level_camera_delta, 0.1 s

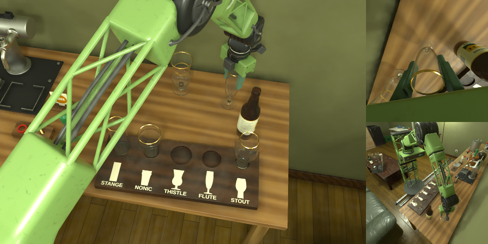R 181 931 787, 0 100 0, 60 0 -80, 48. Camera 1049, 1 83 56, 100 -1 0

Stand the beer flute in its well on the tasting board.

R500500500500500500494
